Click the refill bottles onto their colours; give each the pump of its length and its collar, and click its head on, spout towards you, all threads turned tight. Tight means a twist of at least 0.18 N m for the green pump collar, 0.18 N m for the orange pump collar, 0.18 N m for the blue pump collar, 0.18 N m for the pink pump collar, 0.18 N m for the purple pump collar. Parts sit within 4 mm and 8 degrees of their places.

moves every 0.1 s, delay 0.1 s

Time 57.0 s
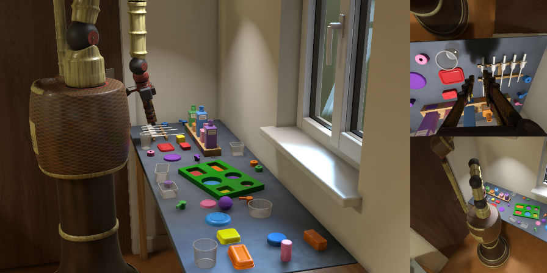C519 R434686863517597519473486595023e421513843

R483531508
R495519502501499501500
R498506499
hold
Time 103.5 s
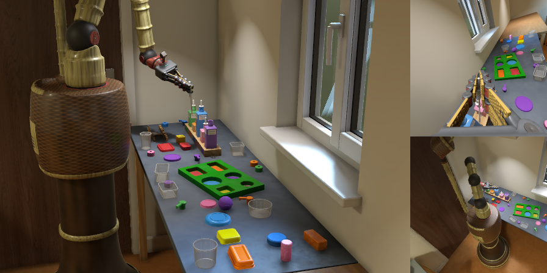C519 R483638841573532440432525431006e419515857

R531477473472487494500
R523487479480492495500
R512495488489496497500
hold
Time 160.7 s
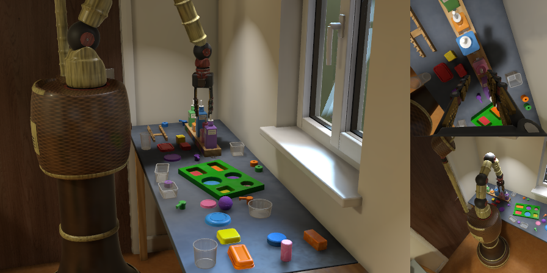C519 R496667842500600500599500488044e450506819

R465512443500494501500
R472513439500493501500
R477514436499493501500
R480514435499494500500
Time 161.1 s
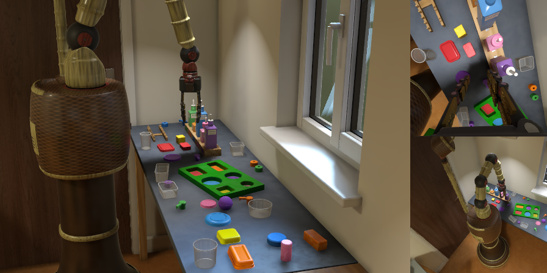C519 R483670820500600501600500496047e449502808

R483513435499494500500
R485513434499493500500
R485514433499493500500
R486514433499494500500
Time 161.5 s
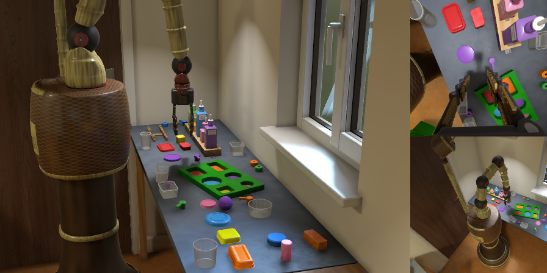C519 R476676793500600501600500506047e453505790

R486514433499494500500
R486513433499494500500
R486513434499493500500
R486514435500493500500
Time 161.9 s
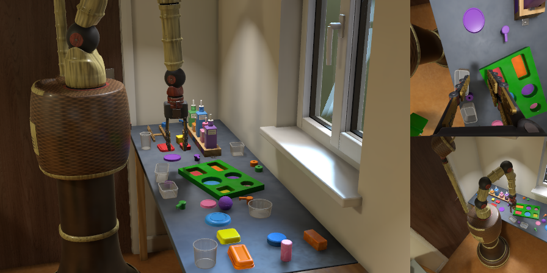C519 R471683764500600500599500515047e455510767

R487519438500494500500
R489525444500494500500
R492529462
R496528482500498499500
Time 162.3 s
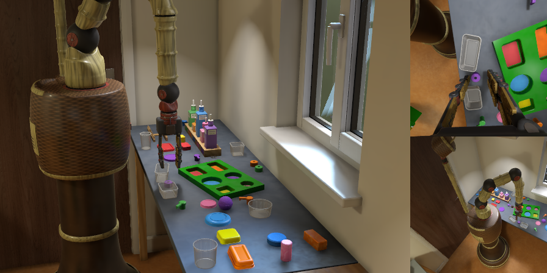C519 R466691739499600500597501524047e455519744

R500517495
R501505499
Re496502502
Re496502503
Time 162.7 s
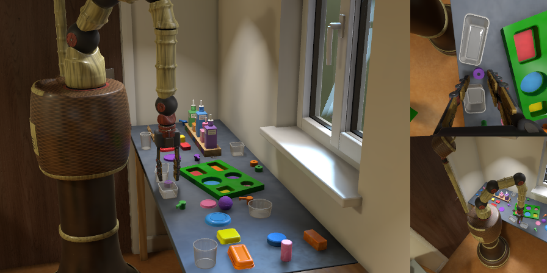C519 R465700734500600500596500526047e458526738

Re496502503
R499499500500500500500
R499499501
R499499502
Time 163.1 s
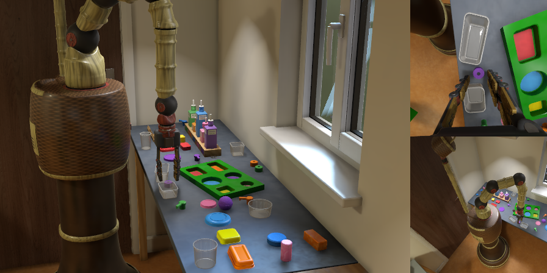C519 R465700734500600500597500526047e458527738

hold
hold
hold
R498505503
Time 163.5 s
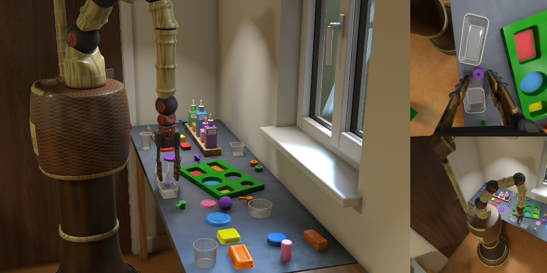C519 R465700734500600500596500526047e458527738

R497512505
R497516505
R499514502500500500479
R499508501
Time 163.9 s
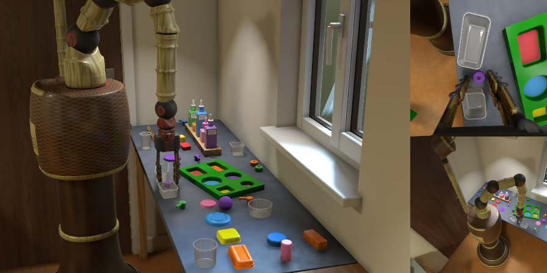C519 R465705735500600500597500526047e459531738

hold
hold
hold
hold
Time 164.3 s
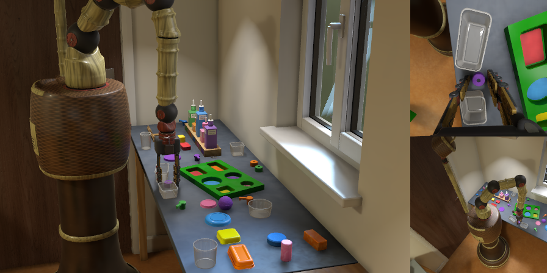C519 R465707735499600501596500526045e460534737

hold
hold
hold
R499499500499500499493
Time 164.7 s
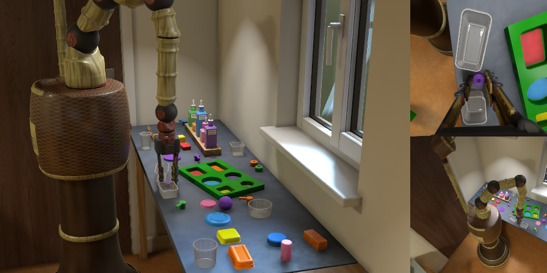C519 R465707735499600501596500526031e460534737

hold
R499499500500500500500
hold
hold
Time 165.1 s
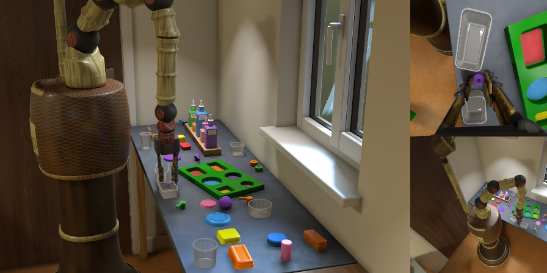C519 R465707735500600500596500526031e460534738

hold
hold
hold
R499481502
R500462503
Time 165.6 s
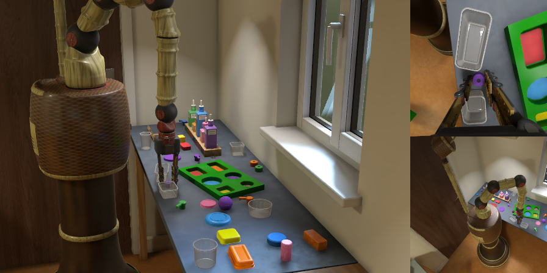C519 R465707735500600500596500526031e460534738

R502445506
R504437513500498500500
R509435521500485500500
R513440530501472501500
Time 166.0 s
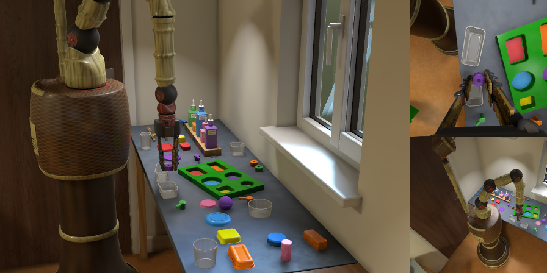C519 R466687738501600500596499527031e452514745

R518448539501463501500
R522456547501460501500
R525466554501459501500
R526475559501459500500
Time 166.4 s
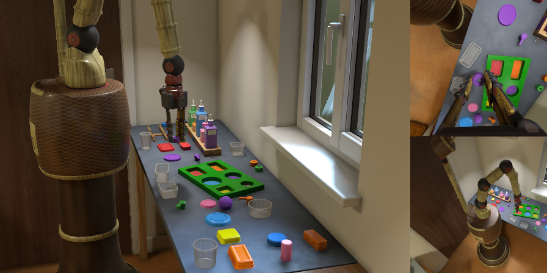C519 R473665753500600500572500569031e444496763

R527484562501459500500
R528489563501459500500
R528494563501459500500
R528497563502459500500
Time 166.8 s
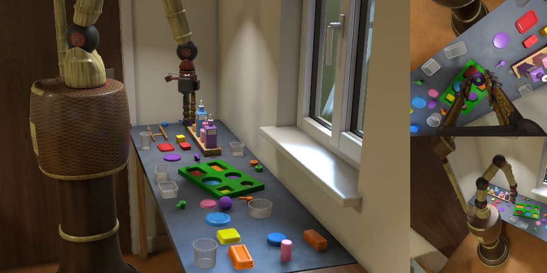C519 R484658778499600499521501598031e444492781

R528498563502459500500
R528498563501459500500
R527498562501459500500
R526499560501461500500
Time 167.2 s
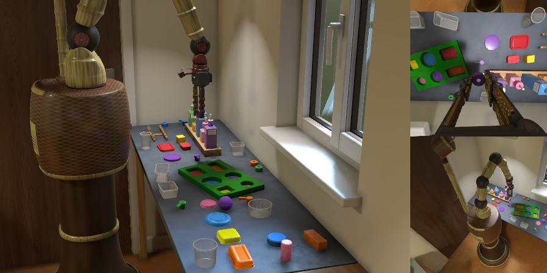C519 R496657805499600499462501592031e448495797

R521503548501469500500
R514507533501479500500
R507505516502489499500
hold
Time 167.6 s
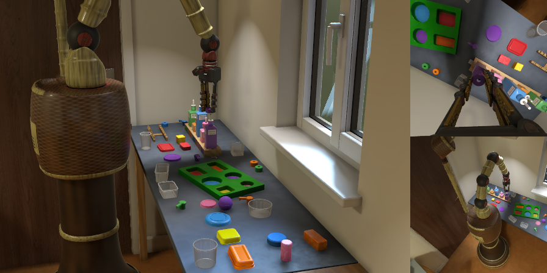C519 R505659825499600498425500566031e452501809

hold
hold
hold
hold
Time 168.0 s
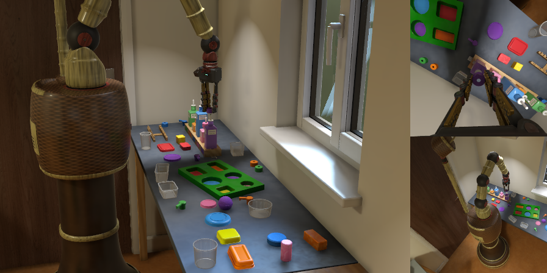C519 R505659826500600500423500564031e452501809

Re511501503
R500499499
hold
hold
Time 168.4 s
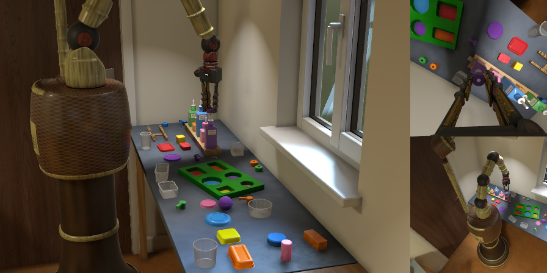C519 R505660827499600499423500564031e454501809

hold
R499499499
R499502499
R500504498
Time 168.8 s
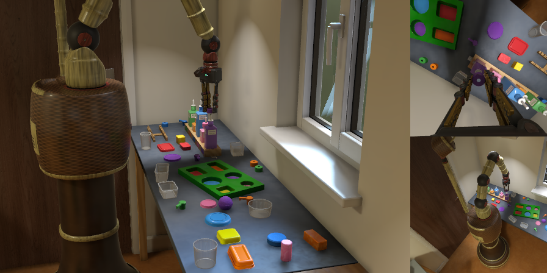C519 R505660827500600500423500564031e454501809

R500504498
R499504498
R498504498
R498504499
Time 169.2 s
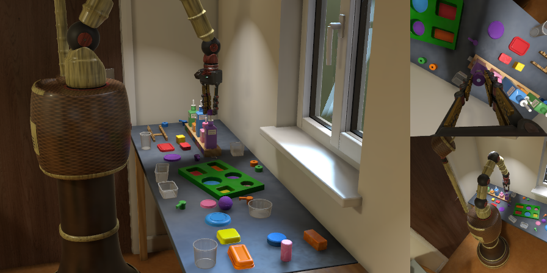C519 R506662826499600499423500564031e455502809

R499504499
R499505499
R499505499
R499504499
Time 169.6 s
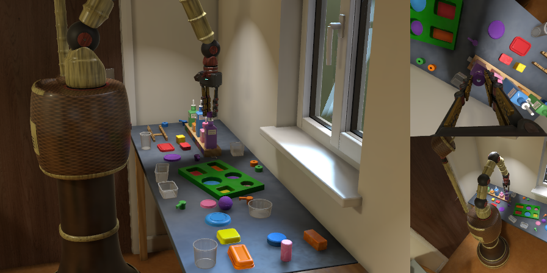C519 R505665826499600499423500564031e456504810

R500504499
R499504499
R499504499
R499504499
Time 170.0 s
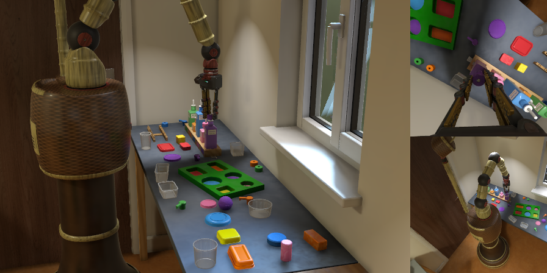C519 R505667826499600499423500564031e458506810

R499504499
R499504499
R500504499
R500503499
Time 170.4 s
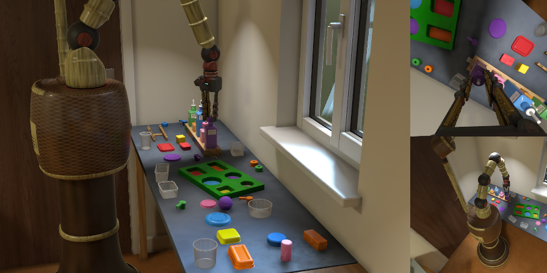C519 R505670826499600499423500564031e459507811

hold
hold
R500502500500524500500
R500502500500547500500
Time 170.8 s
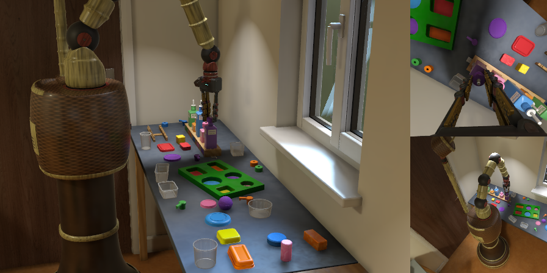C519 R505670826499600500423500564031e459508811

R500502499500557500500
R500502499500558500500
R500502499500559499500
R500502499500559499500
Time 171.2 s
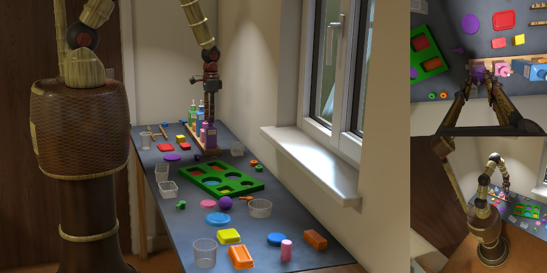C519 R505670826499600500488500599031e459508811

R500502499500558500500
R500502499500558500500
R500502499499558500500
R500502499499559500500
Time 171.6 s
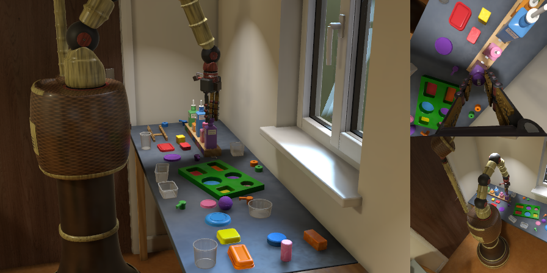C519 R505670826499600500567501575031e459508811

R500502499500559500500
R500502499500558500500
R500502499499558500500
R500502499499559500500
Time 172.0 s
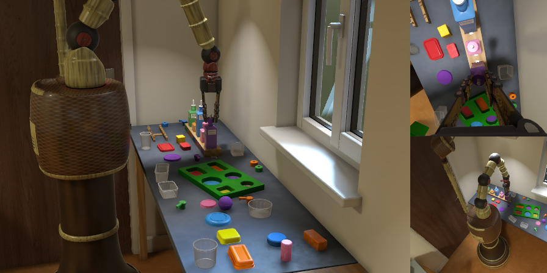C519 R505670826499600500600501499031e459509811

R500502499500559500500
R500502499500554500510
R500502499500534500509
R500502499500513500500
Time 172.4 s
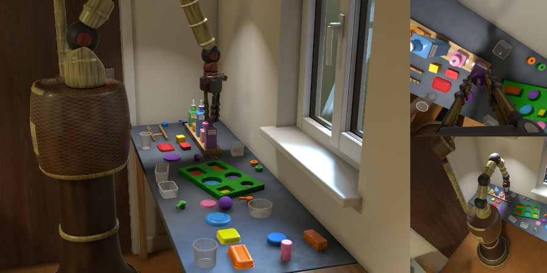C519 R505670826499600500566501425031e459509811

R500502499500503500500
R499501499
hold
R498497498500500499500
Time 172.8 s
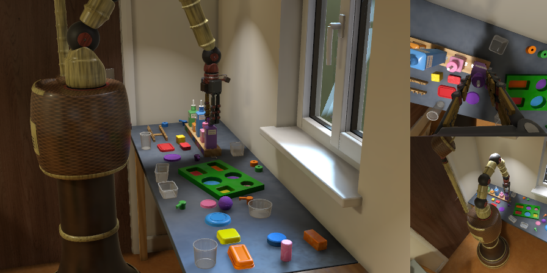C519 R506672827499600500557501418040e459509811

hold
R499498499
hold
hold
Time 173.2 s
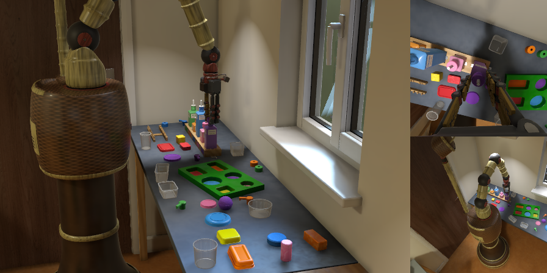C519 R505671826499600500557500418040e459509811

hold
hold
R498498498
hold
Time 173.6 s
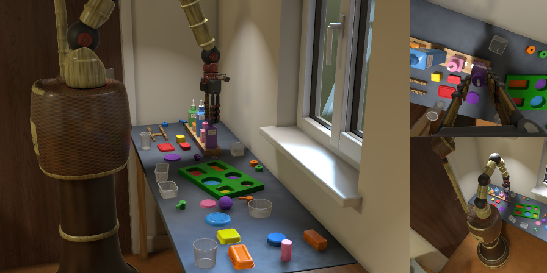C519 R505671826499600500557500418040e459509811

hold
hold
R499499499500476500500
R499498499500452500500
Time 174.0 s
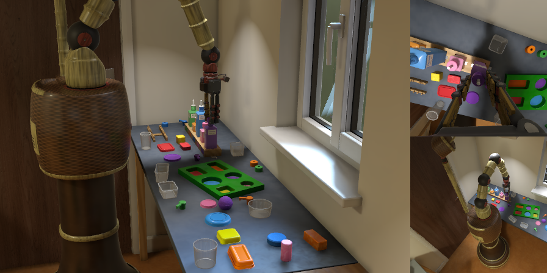C519 R505671826499600500560500420040e459509811

R499498499500442500500
R499498499500441500500
R499499499500441500500
R500498499500441500500
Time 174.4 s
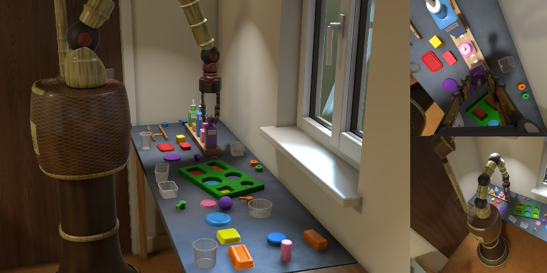C519 R505671826500600499600500492040e459509811

R500498499500441501500
R500498499500441501500
R499499499501441500500
R499499499501441500500
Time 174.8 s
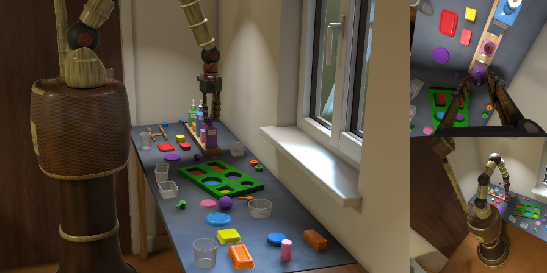C519 R505671826499600499570501571040e459509811

R499498499500441500500
R500498499500441500500
R499498499500441500500
R499499499500441500500
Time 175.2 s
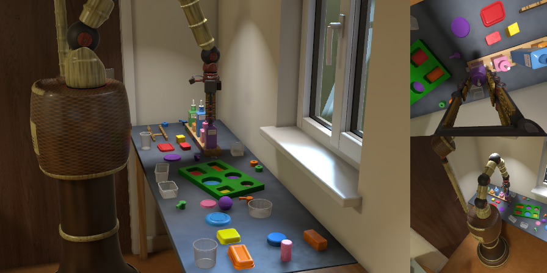C519 R505671826499600499490501600040e458509811

R499499499500441500500
R499499499500441500500
R499498499500441500500
R499498499500441501500
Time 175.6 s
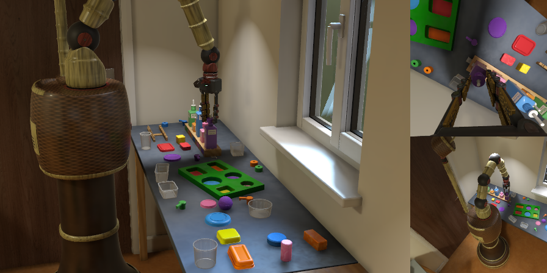C519 R505671826500600499418500557040e458509811

R499498499500441501500
R500499499501442500500
R499499499501442500500
R499498499500441500500
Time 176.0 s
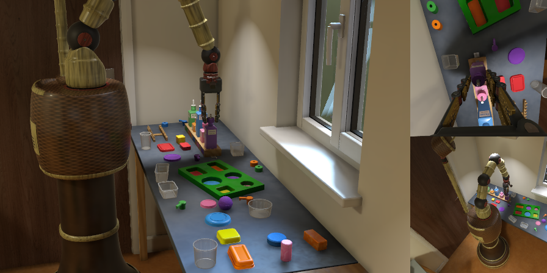C519 R505671826499600500403499474040e458509811

R499498499500441500500
R499498499500441500500
R499499499500441500500
R500498499501445500486
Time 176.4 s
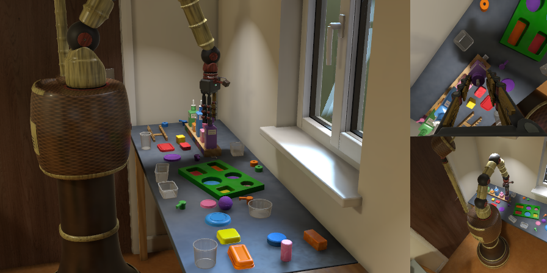C519 R505671826499600499458499409040e458509811

R499498499501465500500
hold
R499499499500498500500
hold
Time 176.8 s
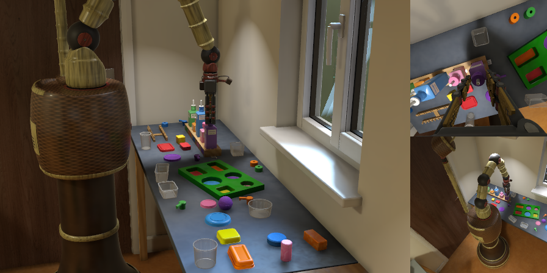C519 R505671826499600500499500400038e458509810

hold
hold
hold
R499499498500500500493
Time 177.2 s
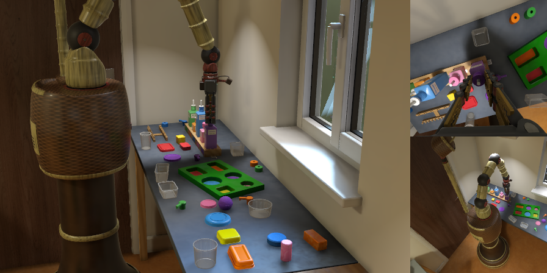C519 R505671826499600500499500400031e458509811

hold
hold
hold
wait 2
R499499498500524500500
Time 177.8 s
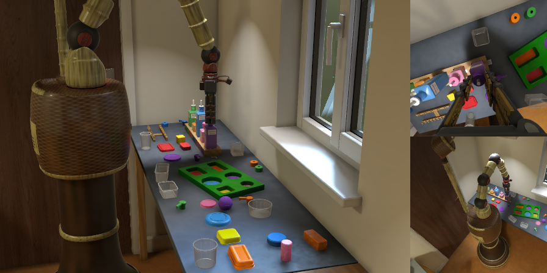C519 R505671826499600500499500400031e458509810

R499499498500549500500
R499499498500559500500
R499499498499560500500
R499499498499560500500
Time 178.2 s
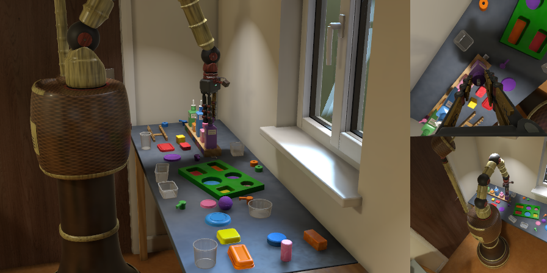C519 R505671827499600500437499422031e458509810

R499499498499560500500
R499499498499560500500
R499499498499559500500
R499499498500559500500
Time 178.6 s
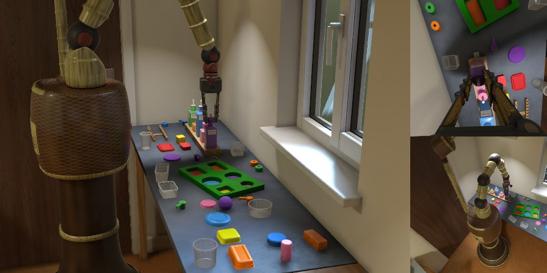C519 R505671827499600500400499498031e458509810

R498499498500560500500
R498499498500560500500
R498499498500559500500
R498499498500559500500
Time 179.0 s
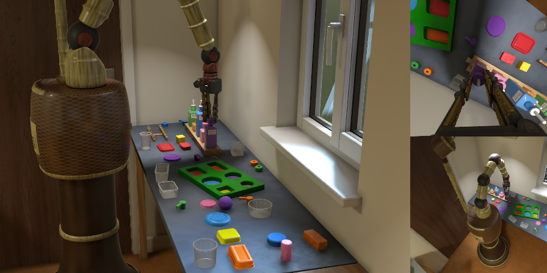C519 R505671826500600500434500575031e458509810

R498499498500560500500
R498499498500560500500
R498499498500560500500
R498499499500559500500
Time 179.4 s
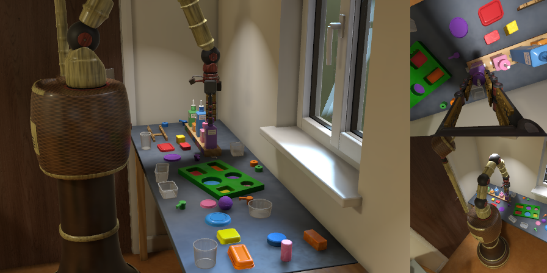C519 R505671826500600500516500599031e458510810

R498499499500559500500
R499499499500560500500
R499499499500560500500
R499499499500559500500
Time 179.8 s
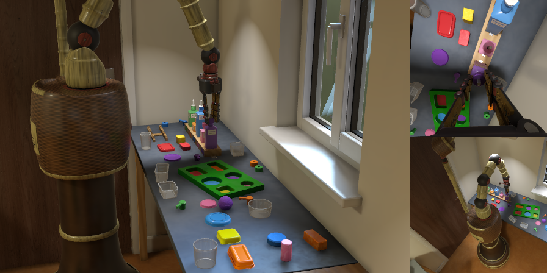C519 R505671826500600500586500551031e458510810

R499499499500559500500
R499499499500559500500
R499499499500559500500
R499499499500559500500
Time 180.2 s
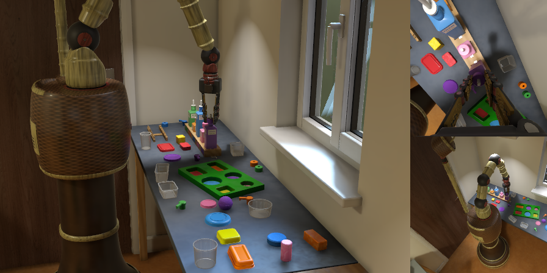C519 R505671826499600500595500467031e458510810

R499499499500555500510
R499499499500535500509
R499499498500513500500
hold
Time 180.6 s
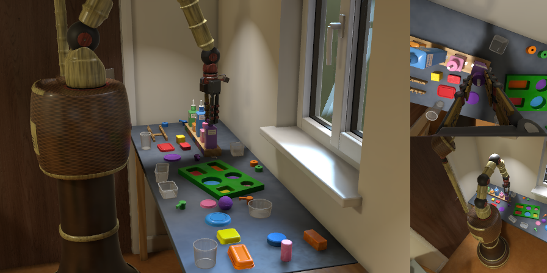C519 R505672826499600500557500418033e458510810

R500498499
hold
hold
hold
R499498499500476500500
